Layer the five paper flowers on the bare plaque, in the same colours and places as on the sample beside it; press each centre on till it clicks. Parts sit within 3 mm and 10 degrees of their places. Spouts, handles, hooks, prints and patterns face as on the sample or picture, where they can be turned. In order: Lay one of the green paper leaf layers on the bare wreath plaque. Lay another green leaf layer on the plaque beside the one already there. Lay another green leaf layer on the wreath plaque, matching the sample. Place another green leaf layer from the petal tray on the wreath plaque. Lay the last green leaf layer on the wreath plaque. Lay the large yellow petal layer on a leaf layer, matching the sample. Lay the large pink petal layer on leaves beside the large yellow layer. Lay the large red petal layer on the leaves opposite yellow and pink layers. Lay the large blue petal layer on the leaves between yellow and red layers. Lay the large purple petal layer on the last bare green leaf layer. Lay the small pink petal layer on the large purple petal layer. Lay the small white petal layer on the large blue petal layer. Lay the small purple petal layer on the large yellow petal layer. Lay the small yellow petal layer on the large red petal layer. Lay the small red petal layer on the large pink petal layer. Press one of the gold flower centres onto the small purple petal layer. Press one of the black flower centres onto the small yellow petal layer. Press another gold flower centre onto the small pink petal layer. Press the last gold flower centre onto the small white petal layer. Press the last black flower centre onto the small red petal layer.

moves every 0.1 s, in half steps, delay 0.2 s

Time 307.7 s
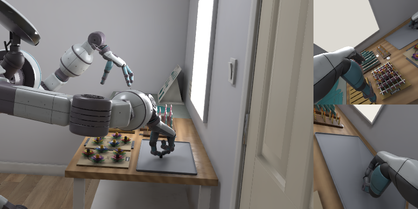C511 R515635663500600500585500552000t524543633i527570635m509555582e455568540 L452577794500600500400500504118t521514652i530370654m506370654e348603808

R500498500m500501499
hold
hold
R500498500
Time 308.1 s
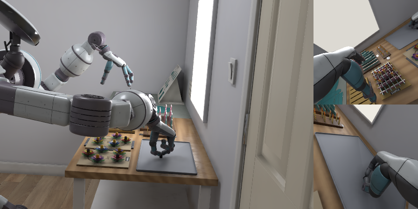C511 R515634663500600500585500552000t524543633i527570635m509555579e455568540 L452577794500600500400500504118t521514652i530370654m506370654e348603808

hold
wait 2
R500486500
R498470500e500478498
R494456504e500470498
